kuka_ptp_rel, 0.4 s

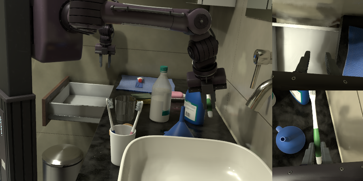R joints 75 123 -79 96 -65 23 -154, 291 -636 295, 43 9 -90, 64 -73 24, 14. L joints 110 48 -120 108 -74 1 17, 474 251 218, 9 10 -99, 76 -65 0, 35. Torso joints 728. Base. Camera -473 -1199 604, 61 74 -29, 78 -62 7

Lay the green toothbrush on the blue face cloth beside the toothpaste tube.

R: PTP_REL {A1 6.42, A2 7.30, A3 6.51, A4 10.36, A5 -4.07, A6 9.91, A7 4.95}
R: GRIP(10.7)
L: PTP_REL {A1 0.01, A2 -0.10, A3 0.03, A4 -0.08, A5 -0.04, A6 0.07, A7 0.02}
